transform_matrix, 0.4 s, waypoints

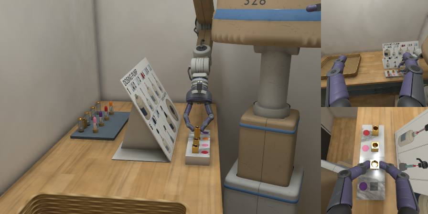R 175 -213 929, 59 19 -79, 31 -95 0, 14, tips 0 -15 145, 0 15 146. L 310 132 1329, 29 -95 -15, -96 -29 -3, 126, tips 0 75 146, 0 -74 147. Base. Camera 1201 169 1354, -85 -43 -30, -45 89 -1
right matrix: 0.750 0.306 0.587 0.175 0.241 -0.952 0.188 -0.213 0.616 0.000 -0.788 0.929; gripper: 0.014; thumb: 0.000 -0.015 0.145; index: 0.000 0.015 0.146
left matrix: 0.010 -0.957 0.289 0.310 -0.150 -0.287 -0.946 0.132 0.989 -0.034 -0.147 1.329; gripper: 0.126; thumb: 0.000 0.075 0.146; index: 0.000 -0.074 0.147
base: 0.000 0.000 0.000

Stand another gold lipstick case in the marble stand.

right matrix: 0.746 0.316 0.586 0.175 0.249 -0.949 0.195 -0.213 0.617 0.000 -0.787 0.919; gripper: 0.000; thumb: 0.000 0.005 0.136; index: 0.000 -0.015 0.131
left matrix: 0.010 -0.957 0.289 0.310 -0.151 -0.287 -0.946 0.132 0.988 -0.034 -0.148 1.329
base: 0.000 0.000 0.001
